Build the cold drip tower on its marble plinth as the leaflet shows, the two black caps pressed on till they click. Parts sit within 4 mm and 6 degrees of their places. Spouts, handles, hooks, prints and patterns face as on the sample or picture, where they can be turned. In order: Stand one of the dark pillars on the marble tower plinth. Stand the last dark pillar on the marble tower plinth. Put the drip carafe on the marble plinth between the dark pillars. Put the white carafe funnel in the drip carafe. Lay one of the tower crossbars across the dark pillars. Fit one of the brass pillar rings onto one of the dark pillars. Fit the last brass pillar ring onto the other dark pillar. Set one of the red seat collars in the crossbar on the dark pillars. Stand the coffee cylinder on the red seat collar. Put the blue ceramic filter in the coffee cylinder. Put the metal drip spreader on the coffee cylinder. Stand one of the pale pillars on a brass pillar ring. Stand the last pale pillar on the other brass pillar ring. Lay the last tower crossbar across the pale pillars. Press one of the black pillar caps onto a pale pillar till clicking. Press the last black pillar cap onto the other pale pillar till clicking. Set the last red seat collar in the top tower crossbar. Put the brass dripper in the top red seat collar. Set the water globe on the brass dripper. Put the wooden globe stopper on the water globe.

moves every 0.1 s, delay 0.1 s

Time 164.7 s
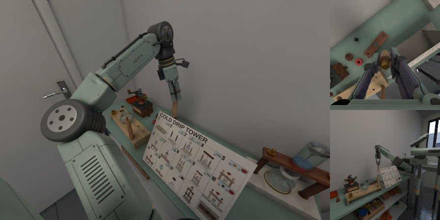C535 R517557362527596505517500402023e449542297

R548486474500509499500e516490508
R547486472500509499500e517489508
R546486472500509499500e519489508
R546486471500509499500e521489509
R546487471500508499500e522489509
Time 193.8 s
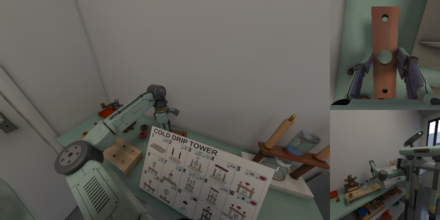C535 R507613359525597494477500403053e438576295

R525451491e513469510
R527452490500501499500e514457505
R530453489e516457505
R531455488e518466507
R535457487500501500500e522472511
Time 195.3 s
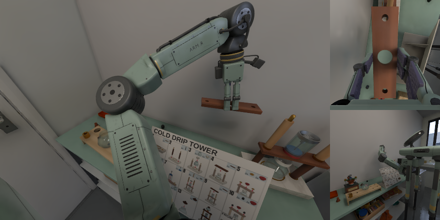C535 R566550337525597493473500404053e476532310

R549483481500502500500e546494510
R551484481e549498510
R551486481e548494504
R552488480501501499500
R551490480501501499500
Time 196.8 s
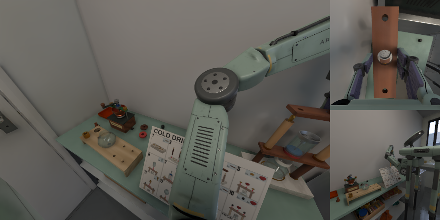C535 R628544313524597492469500405053e535529312

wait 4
R500502501
R500505501500501500500
R500508500
R500509500
R500511500
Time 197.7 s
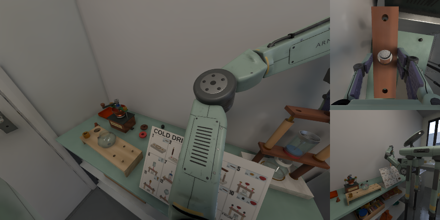C535 R628546313524597492468500405053e534530313

R500514500
R500514500e494503504
R500511500
R500505500
hold
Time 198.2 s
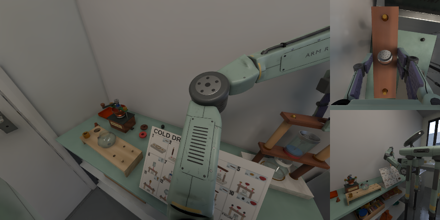C535 R628553313524597492468500405053e532532315

hold
hold
R500500500500500500517
hold
hold
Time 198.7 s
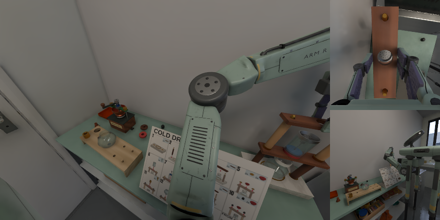C535 R628554313524597492468500405055e532533315

hold
hold
hold
R500499500
R500492500
R499484500
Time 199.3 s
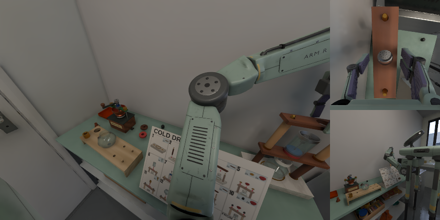C535 R628553313524597492468500405071e532533315

R497480501
R493482504500499500490
R481487511500498500500
R469493518500497500500
R459500524500495499500e459501509
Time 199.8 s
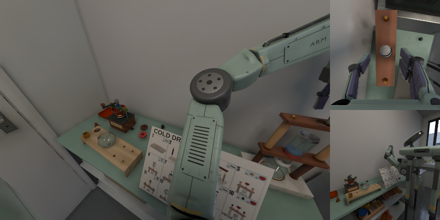C535 R625545315524597492469500405063e531530313

R454504527499494499500e453503509
R453509527499495500500e453507509
R454512527500495500500e454511508
R456516526500494500500e456513506
R456519526499494500500e457515504
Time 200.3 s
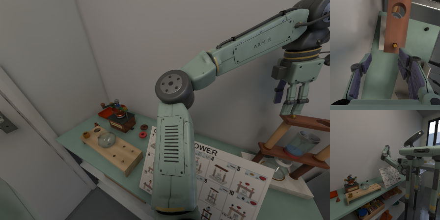C535 R601548329527596494478500402060e507532318

R457522526499494500500e458517503
R457525526500494500500e459519501
R458526526500494499500e460520499
R459527526500494499500e461521497
R460527525500494500500e465520496
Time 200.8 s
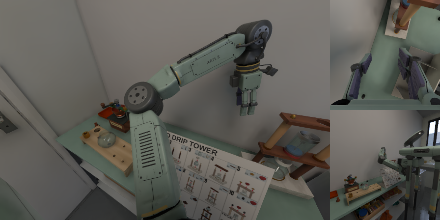C535 R579559342529596497489500401060e484542319

R461529524500494500500e467521495
R461530524499494500500e468521493
R461530524500494499500e470521492
R461529524500495499500e472521491
R460529525500494500500
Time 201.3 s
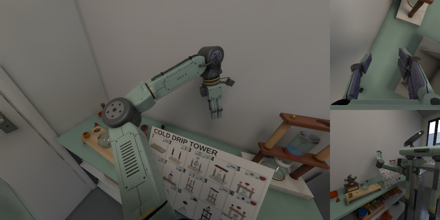C535 R558575355530595500500500400061e467553316

R459529525500494500500
R460529524500494500500
R460529524500494499500e480518489
R461528524500494499500
R460528525501494500500
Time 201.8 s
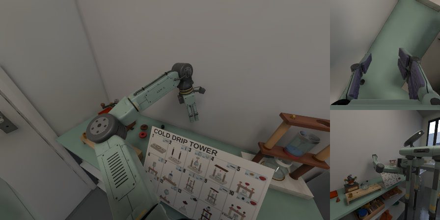C535 R539589367531595502509499400060e454565311

R459528525501494500500
R459529525500494500500e487515490
R460528524500495499500
R460528525501495499500
R461529524501494500500
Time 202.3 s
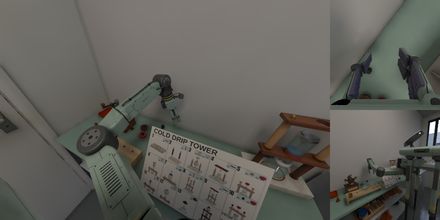C535 R516605381533594506520499402061e447574306

R464529522501494500500e495513496
R468528519500495500500e497510497
R477522514
R486517508501498500500
R495508503
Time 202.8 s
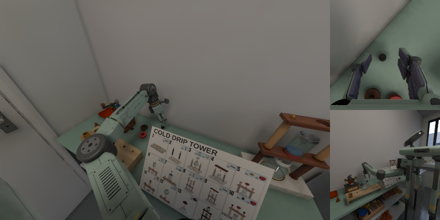C535 R498620392533594509529499404060e445581304

R498502501
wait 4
R501500500
hold
hold
hold
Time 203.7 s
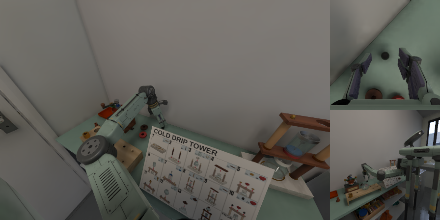C535 R497622392533594510530500404061e445582304

R501507499
R501514499499500500478
R500520499
R500521500
R500518500
R500514500
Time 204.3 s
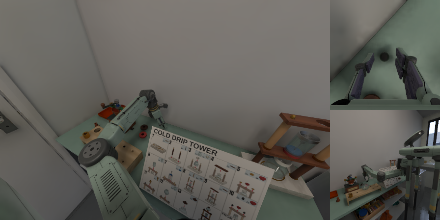C535 R497629392533594509530499404045e445586303

R500507500
R500502500
hold
R500500500500500500472
hold
hold
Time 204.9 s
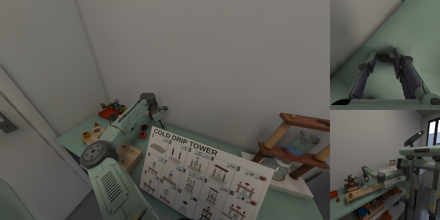C535 R497633392533594510530499404038e445589303

hold
hold
hold
hold
hold
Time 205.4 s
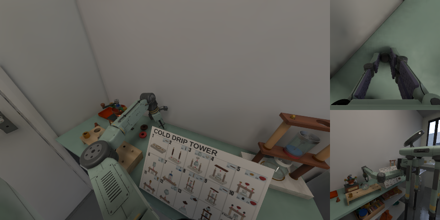C535 R497633392533594510530499404023e445589303

R500495500e499493500
R500487500
R502476498
R507466496500501500500
R515459492500502500500
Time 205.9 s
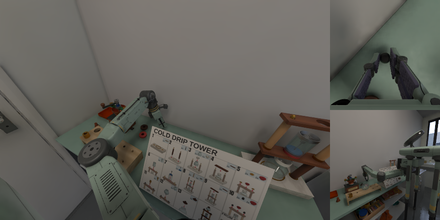C535 R498627392533594510530499405023e445585303

R524457486500504500500
R532459482500505500500e505477505
R537461480500506500500e506477505
R538464479500507500500e508479506
R539467478499507499500
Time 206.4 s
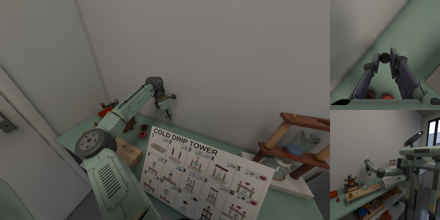C535 R511606385533594508523500403023e446574305

R540469477499506499500
R542468476500507500500
R542469477500507500500e516481510
R542470477499507499500e517481510
R543469476499507499500e520480511
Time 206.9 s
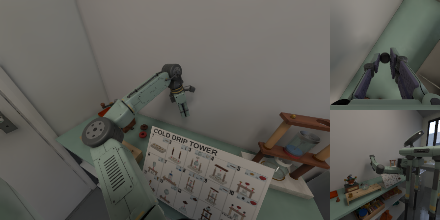C535 R532589373533594504511500401023e453565310

R542470476500507500500e522481511
R542471476500506500500e524482511
R543471477500506500500e527481511
R543471477500507500500e529480510
R543472476500507499500e530481509
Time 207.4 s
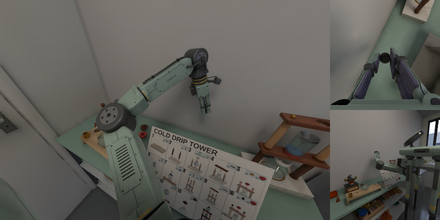C535 R554573360534594500499500400023e465555316

R543473476500507499500e532481508
R542473477500507500500e534481507
R543473476500507500500e536481506
R543474475500507499500e537482504
R544475475500507499500e539483502
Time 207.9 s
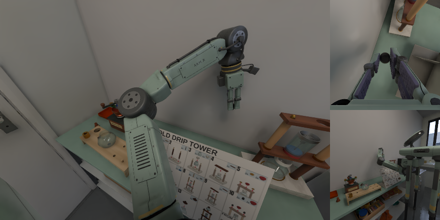C535 R575560349533594495487500401023e483544320

R544476476500507499500e541483501
R545477475500507500500e542483498
R545480474500507500500
R547482473500507500500
R547485474500507499500
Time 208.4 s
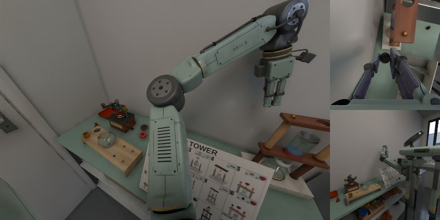C535 R601546334532594490473499404023e506535320

R548488473500508499500e546490490
R549492472500508499500
R549495471501508499500
R549500471501508500500
R547503472500507500500
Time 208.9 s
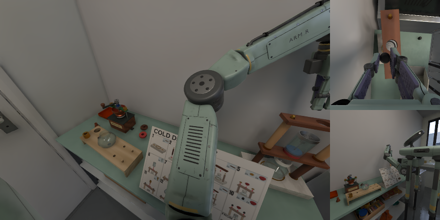C535 R626541319531594486460499408023e531531314

R544506475500506499500e540501481
R535507480500506499500
R525506486501504499500
R514505492500502499500
R506503497
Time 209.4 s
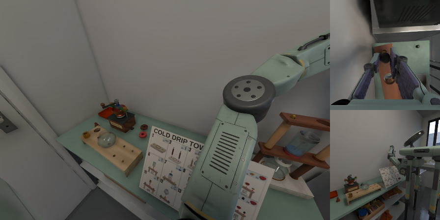C535 R646543307529594482449499414023e552532305

hold
hold
R500502501
R501505501
R501508501
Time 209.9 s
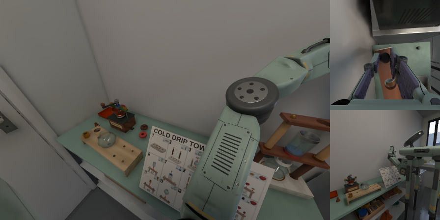C535 R648544307529594482449500414023e553533305

R500509500
R500509500
R500510500
R501510501
R501510501
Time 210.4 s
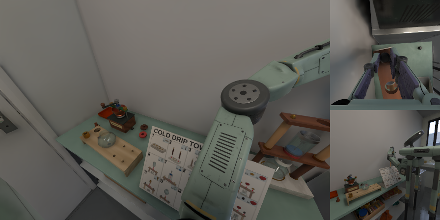C535 R648549307529594482449499414023e552535307

R502512501
R503515502
hold
hold
R502507501
R500501500500500500517
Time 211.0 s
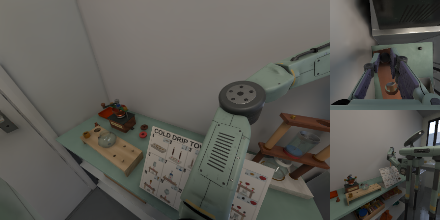C535 R648550307530593482449500414023e552536309

R499500500
hold
hold
hold
hold
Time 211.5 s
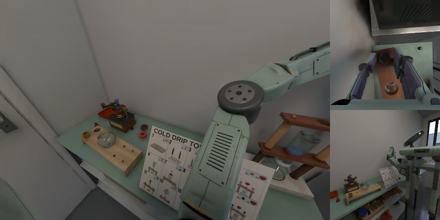C535 R648549307530593482449500414040e550536309

R500498500e499495498
R500490500
R500482500
R500480500
R500482499
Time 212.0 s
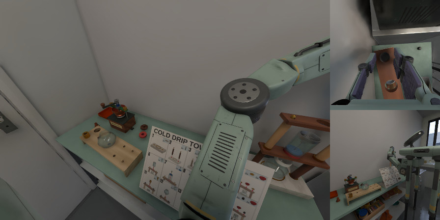C535 R648546307531593482449500414040e551533307

R498487493501501500500
R494492484501502501500
R488499472501504502500
R484505462501506502520e483496508
R482516457502507502500
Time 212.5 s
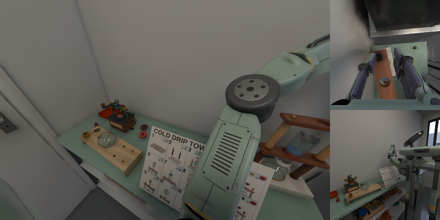C535 R646540302529594482447500415040e551531305

R481526456502507503500
R483536458501506503500
R485542462501506503500e489512514
R486544466501506503500e492512512
R486546466501507503500e495513510
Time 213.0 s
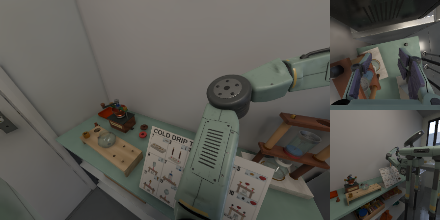C535 R636554279523596483437501422060e543533311

R487545467501507502500e498514509
R487546467500507502500e501515508
R488546469500507501500e503515507
R489547471500507501500
R489549473500507501500
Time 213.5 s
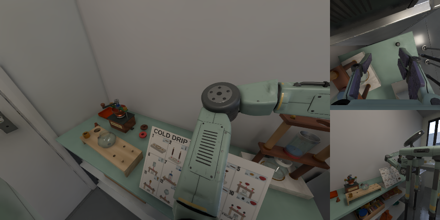C535 R629578261518597482428500431060e542540316

R490551475500507500500
R491552478499506500500e505520506
R491552481499505500500e505519505
R493549485499504499500e504513503
R494545488499504499500e503504500
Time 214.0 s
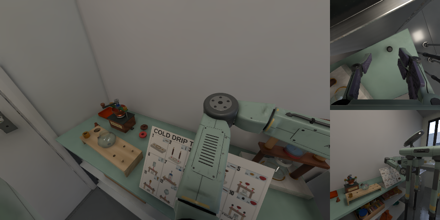C535 R624605249515597480421500439060e546550318

R496535492e503498498
R497524495e502497498
R499511498e501498499
Re500499499
hold
